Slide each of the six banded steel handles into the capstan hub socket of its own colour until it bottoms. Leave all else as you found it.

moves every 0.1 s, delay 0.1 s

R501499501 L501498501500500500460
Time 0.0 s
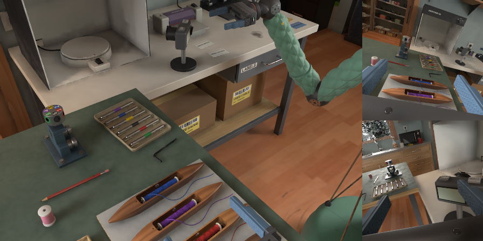C539 R532617534408507462462498593110e659713556 L507607320446507584584494554110e653627233

L497499505500500500460
L491499513500500499460
L483500523499499495460e470514511
L475501533497498491460e457519517
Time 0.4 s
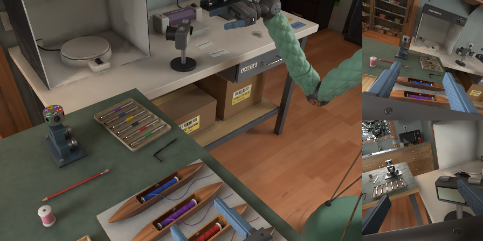C539 R532617534408507462462498593110e659713556 L502607325446509584583491555051e647630235

L470501538495496486466e449517521
L501499500500500500500
R502497499
R501498501 L500498501
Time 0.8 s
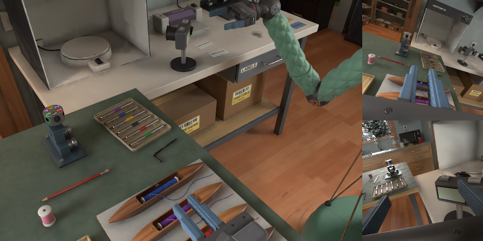C539 R532617534408507463462498593110e659713556 L500608328446512583582489556017e643631237

L502498501
hold
hold
R502496500 L502496501
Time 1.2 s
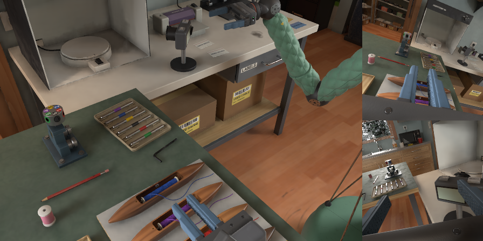C539 R532617534408507462462498593110e659713556 L499608329446512583582489555017e643631237

R502492501e499493499 L501491501e496496502
R501486501e499486499 L501485501e496489502
R501480501e499480499 L501478501e496484502
R501476501e496478501 L502475501e496482502
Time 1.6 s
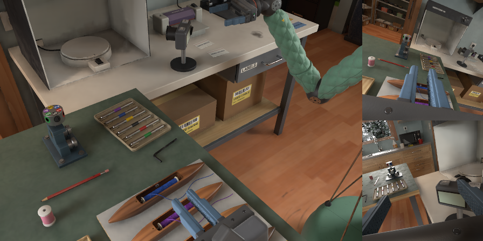C539 R532611534408507462462498593110e658708556 L500603329446512583582489556017e643626237

R501473501e495476502 L501472501e495480502
R501475501e496477502 L501474501e495480502
R501479501e498479500 L501478501e496482502
R501480501e498480499 L501479501e496483502
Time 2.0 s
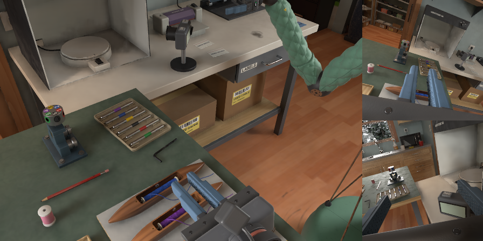C539 R532601534408507462462498593110e658698557 L500592328446512583582489556017e643616237

R501479501e498480499 L501478501e496483502
R501478502e497479500 L501477501e496483502
R501479502e498479500 L502478501e496483502
R501479501e498480499 L502478501e496483502
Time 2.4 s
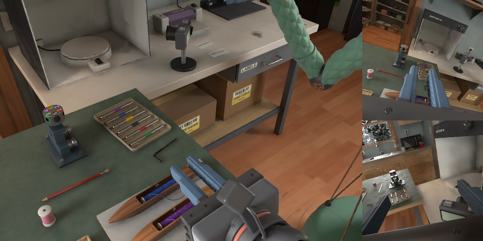C539 R532592534408507462462498593110e657689557 L500583328446512583582489556017e643608237

R501479501e498480499 L501478501e496483502
R501480501e499480499 L501479501e495483502
R501479501e499479499 L501478501e496482502
R502480501e500480498 L501479501e496482502
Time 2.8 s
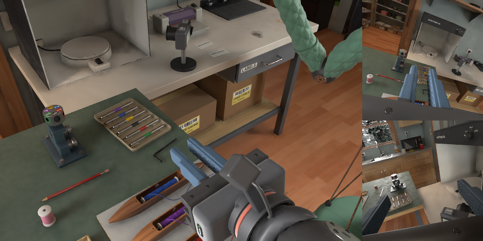C539 R532583534408507462462498593110e658680557 L500575328446512583582489556017e643599237

R502484501e502482496 L501483501e497484502
R501490501e501488497 L501489501e496491502
hold
hold
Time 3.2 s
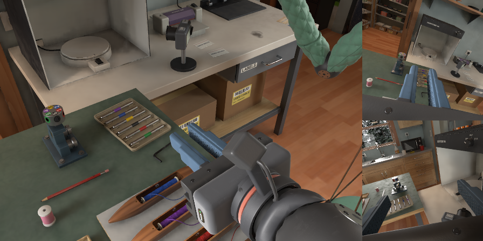C539 R532579534408507462462498593110e659675556 L500571328446512583582489556017e643594237

hold
hold
hold
L496502506
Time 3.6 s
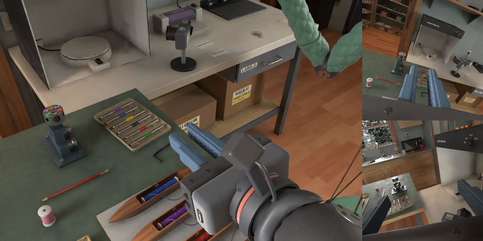C539 R532579534408507462462498593110e659675556 L499570328446512583582489556017e643594237

L489507512499500499500
L479513520497498495500
L472517526494497491500
R501499502 L468519530492495486500e455502519
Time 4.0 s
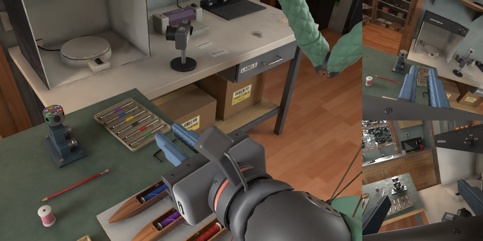C539 R532579534408507462462498593110e659675556 L491576336445520581580486558017e633595241

L468520530490493483500e451499522
L469520529489491483500
L469519529489490483500
L469519529489490483500
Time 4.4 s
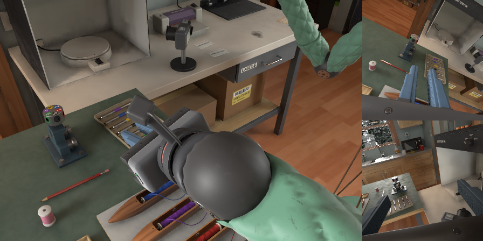C539 R532579534408507462462498593110e659675556 L477586348445544570568476569017e614592249

L469519529488489484500
L468520528488488485500
L469520528489487486500
L470519528489487487500
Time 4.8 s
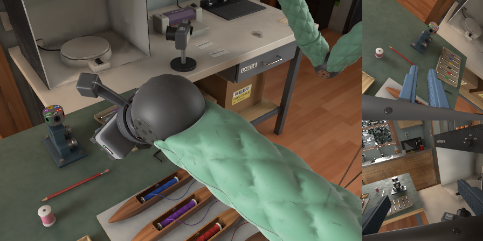C539 R532579534408507462462498593110e659675556 L462595360447567552550475583017e594587262

L470519527488486487500
L470519527488485488500
L470519527488485489500
L470520528488485490500
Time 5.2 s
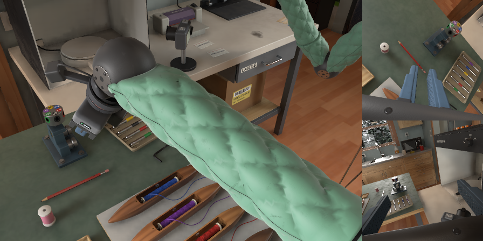C539 R532579535408507462462498593110e659675556 L449604372452583529527483595017e575582281

L470520527488485492500
L472519526489487493500
L474518525491489495500
L478514519494492497500
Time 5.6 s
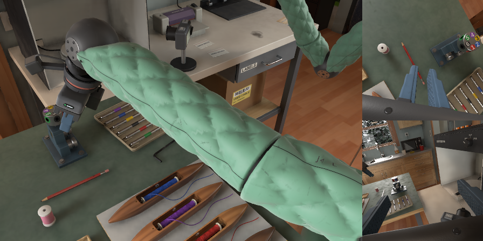C539 R532580535408507462462498593110e659675556 L436613383458590507507496600017e560577304

L482512516496495498500
L488508510
L493505507
L497502502
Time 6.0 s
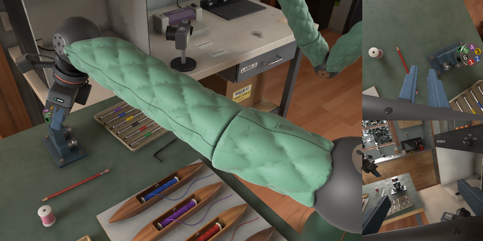C539 R532580535408507462462498593110e659675556 L430617388460592502503499600017e556577314

hold
hold
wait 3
L502497498
L503497497
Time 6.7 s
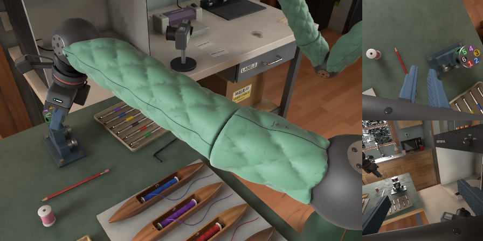C539 R532579535408507462462498593110e659675556 L429617389460591502503499600017e555577315

hold
hold
hold
L504500507
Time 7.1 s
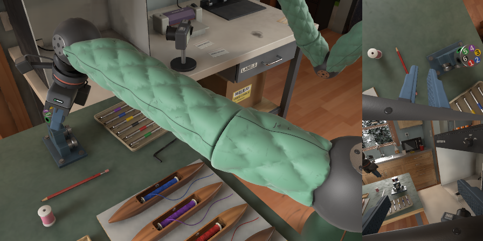C539 R532579535408507462462498593110e659675556 L430617388459591502503499600017e556577314

L507503516500498500500
L511507528500495500500
L513509536500492500500
L516511542501488501500
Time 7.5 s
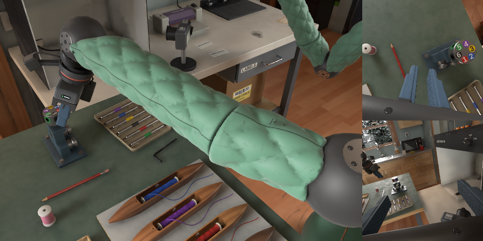C539 R532579535408507462462498593110e659675556 L433620397460591500498499600017e554579320

L516511543501485501500
L517511542501485501500
L517510544501485501500
L517510544501484501500
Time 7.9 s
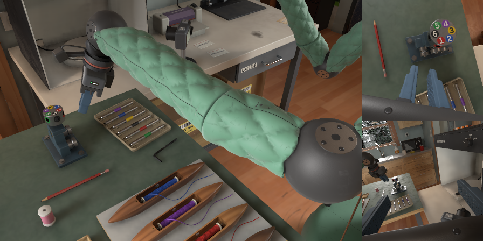C539 R532580535408507462462498593110e659675556 L439625416459591492477498597017e551582332

L517510545500484501500
L517511544500484501500
L516512544500484500500
L515514542500484500500
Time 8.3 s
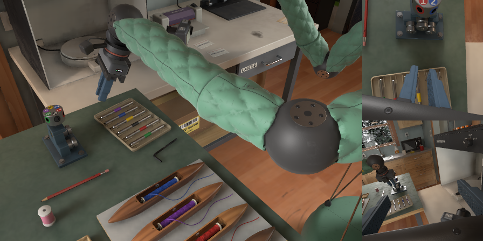C539 R532580535408507462462498593110e659675556 L446630435461590483455497589017e548584349

L515516542499485499500
L513518537499486499500
L511518531499489499500
L506518521499493500500
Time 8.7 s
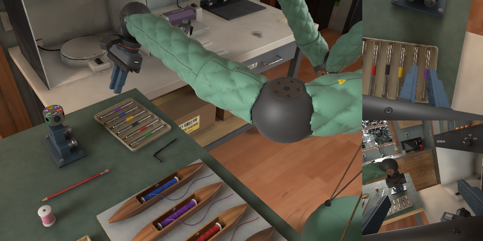C539 R532580535408507462462498593110e659675556 L451638453467591474436499577017e548588369

L503518512499497500500
L500515504
R501498498 L499509499500499500500
L499503498
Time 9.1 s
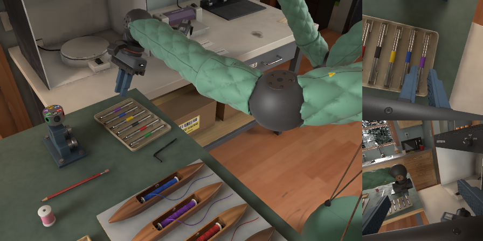C539 R532579535408507462462498593110e659675556 L452646458469591471433500574017e549590375

hold
hold
hold
R502498499
hold
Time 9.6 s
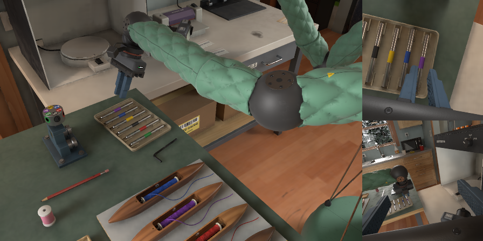C539 R532579535408507462462498593110e659675556 L451647458469591471432500574017e549591375

R501498499 L500501498
L499506497
L497513495
L495518493
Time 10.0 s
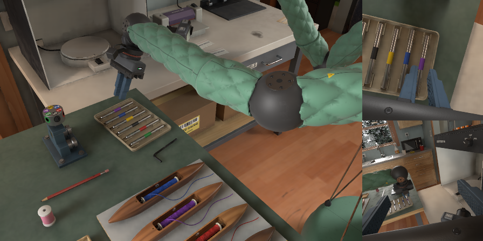C539 R532579535408507462462498593110e659675556 L450649457469591471432500574017e550592375

L494518492
L495515493
L498510495
L499506497
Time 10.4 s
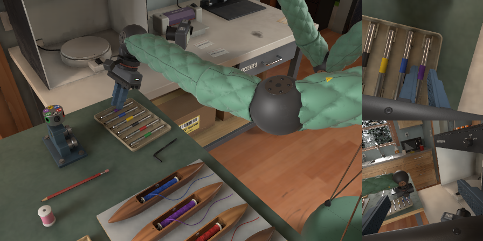C539 R532579535408507462462498593110e659675556 L448657454469591471432500573017e550595376

L500502498
L501500498
L501500498
hold
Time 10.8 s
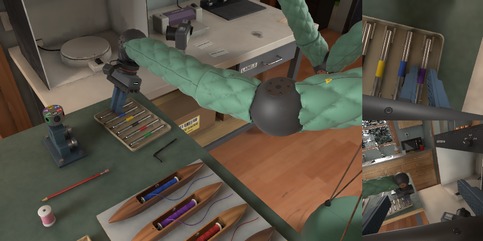C539 R532579535408507462462498593110e659675556 L447658454469591471432500574017e550595376

hold
L501499499
L501498499501499500483
hold
L501497499500500500500
hold
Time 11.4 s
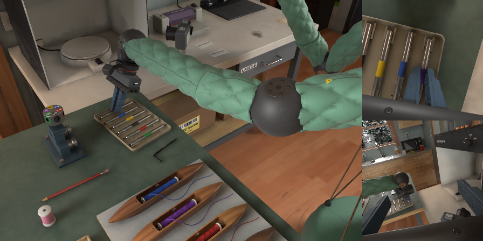C539 R532579535408507462462498593110e659675556 L447658454469591472432500573009e550595376

hold
hold
hold
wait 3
L501489499
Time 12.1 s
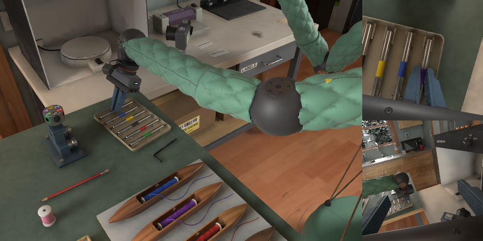C539 R532579535408507462462498593110e659675556 L447658454469591471432500573009e550595376

L499480498
L491471493500502502500
L481468487500504503500
L472468481501508506500
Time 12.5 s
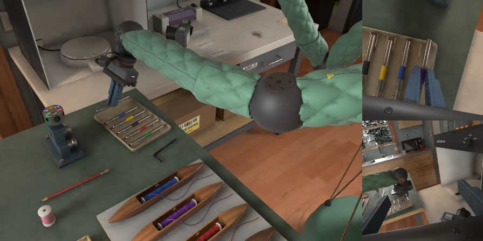C539 R532579535408507462462498593110e659675556 L443648451466590472434499575009e549590374

L466469479501511509500
L463472477500514511500
L462472477499514512500
L464474478498514512500
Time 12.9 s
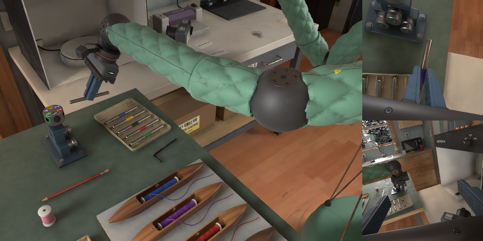C539 R532579535408507462462498593110e659675556 L427637442450584480450490586009e547583366

L463473477498514512500
L463473478497514513500
L462474477496513514500
L462474476496513514500
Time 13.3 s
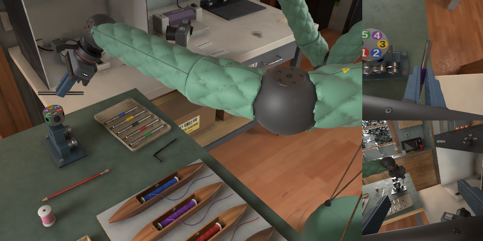C539 R532579535408507462462498593110e659675556 L410626433432573488470488594009e547579360

L464474476496512513500
L465476472495511514500
L470480470495510514500
L478487468496508511500
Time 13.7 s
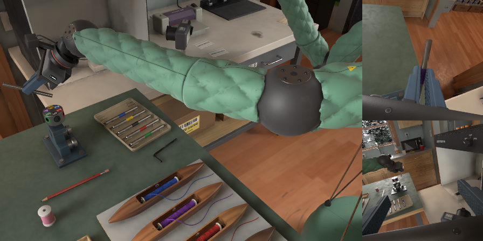C539 R532579535408507462462498593110e659675556 L395617422419558495487490599009e547576355

L488493469497506508500
L500501475498503505500
L509506484
L511507492
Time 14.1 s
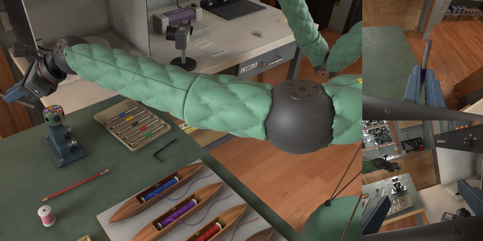C539 R532579535408507462462498593110e659675556 L393617412414551498494493600009e548578345

L509505497
L507501500
hold
hold
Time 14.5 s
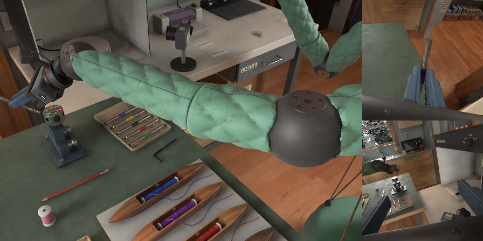C539 R532579535408507462462498593110e659675556 L395619412414552498493493600009e548579342

L501498499
hold
L503500499
L505501499500501501500
L505501499
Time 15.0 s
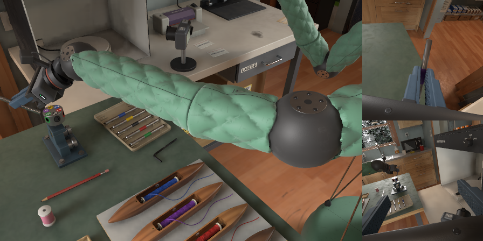C539 R532579535408507462462498593110e659675556 L396620412414551498494493600009e549580341

L505500499500500500500
L505499500
L504498500
L505499500
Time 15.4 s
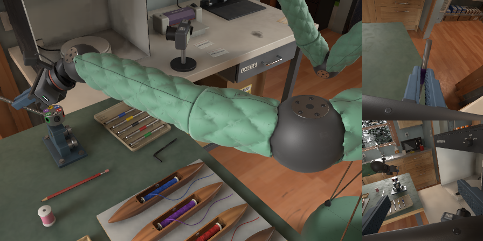C539 R532579535408507462462498593110e659675556 L397620412414551498494493600009e549580340

L506498500
L506498499
L504498499
L504500500
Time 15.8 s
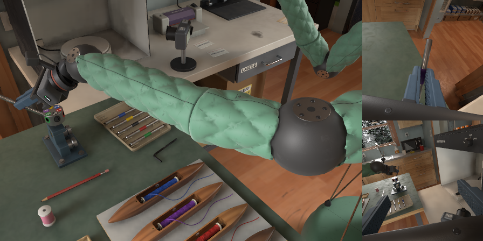C539 R532579535408507462462498593110e659675556 L398620412414551498494493600009e549580339

L504500500
hold
hold
L505501500
L506502500
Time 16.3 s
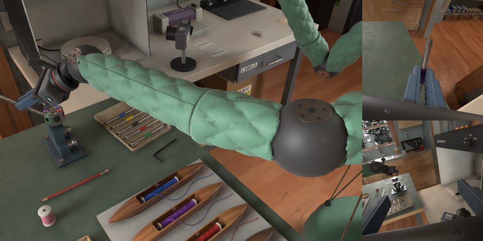C539 R532579535408507462462498593110e659675556 L399621412414551498494493600009e549581338

L508504500
L510506500
L511507500
L510506500
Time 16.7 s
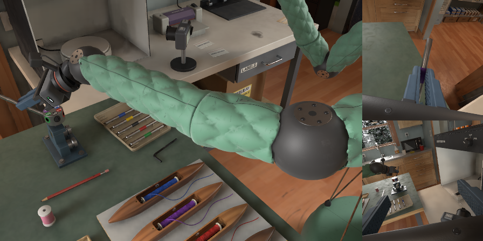C539 R532579535408507462462498593110e659675556 L400621412413549498494493600010e550581337

hold
L504499499
hold
hold
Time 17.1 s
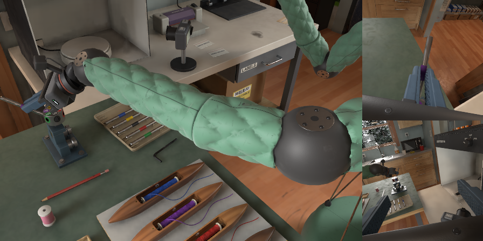C539 R532579535408507462462498593110e659675556 L402623412414551498494493600009e550582336

hold
L502498499
L503499499
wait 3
L502498500
L503499500
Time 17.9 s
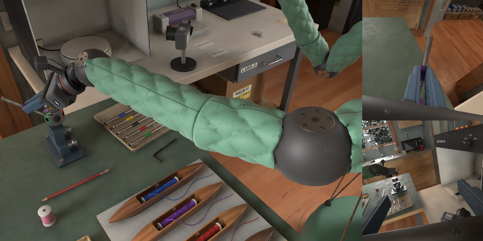C539 R532579535408507462462498593110e659675556 L402623412414551498494493600009e550582336

hold
L503499499
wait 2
L502499499500500500510
L502499499500500500508
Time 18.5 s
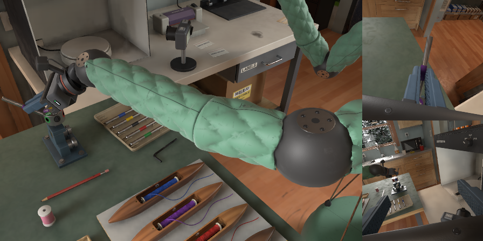C539 R532579535408507462462498593110e659675556 L402624412414551498494493600009e550583335

hold
hold
hold
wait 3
L509494500
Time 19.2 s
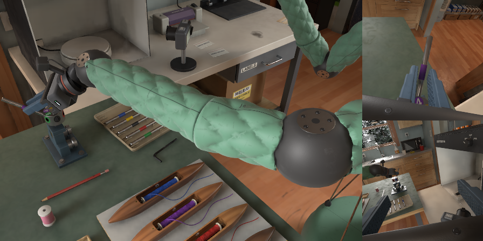C539 R532579535408507462462498593110e659675556 L402624412414551498494493600017e550583335

L519490501500500499500
L532490502501499497500e503497486
L542493505503496495500e504498485
L548499508504493491500e503501491
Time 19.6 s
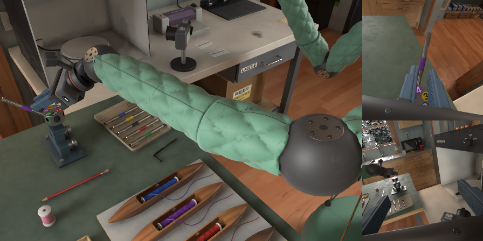C539 R532579535408507462462498593110e659675556 L412621413415553498492492599017e552581327

L549504510505491487500e500504500
L550508512506489485500e500505503
L549510511506488485500
L549511511505487485500
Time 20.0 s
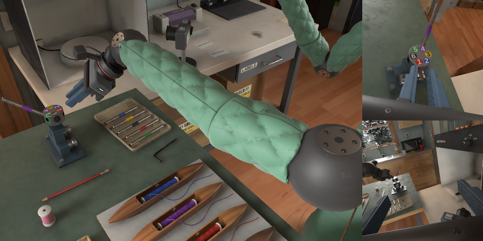C539 R532579535408507462462498593110e659675556 L433623418427568492477487596017e553582324

L549512511504486485500
L549513511503486486500
L548515510503486486500
L549519510502485486500
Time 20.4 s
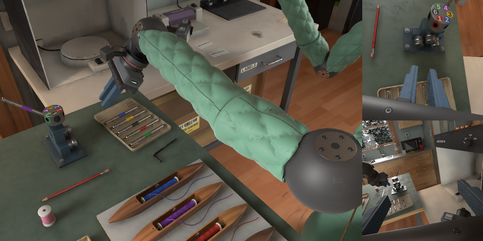C539 R532579535408507462462498593110e659675556 L453628423444581483456488589017e553586326

L547521509501484487500
L544522508501486488500e499516516
L537522505500488490500
L529522503500492493500
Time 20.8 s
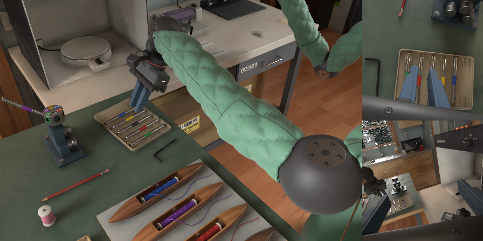C539 R532579535408507462462498593110e659675556 L472637427464590476438496578017e553592330

L519522501500495496500
L508516498
L502510497
L500505497
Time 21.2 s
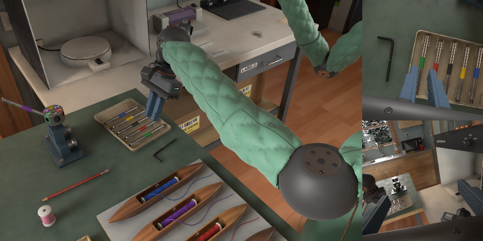C539 R532579535408507462462498593110e659675556 L478646427470591473433499574017e554596330

hold
hold
hold
L499503498
L497509496
